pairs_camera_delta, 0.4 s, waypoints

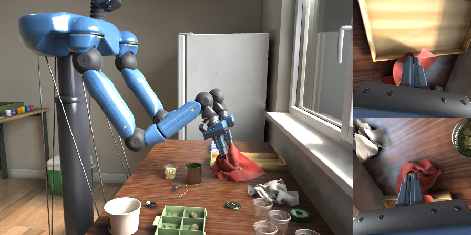R 190 142 1192, 35 94 5, -87 30 38, 2. L 245 117 1347, 28 96 8, 92 -25 -30, 1. Base. Camera 1215, 0 -99 -17

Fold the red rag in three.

R: position x=+1 y=+0 z=-1 rotation rx=-1.0 ry=-1.3 rz=-0.8 grip=+1 | L: position x=+0 y=-2 z=+3 rotation rx=-0.2 ry=-0.1 rz=-0.6 grip=-1 | base forward=+0 left=+0 turn_left=+0.0
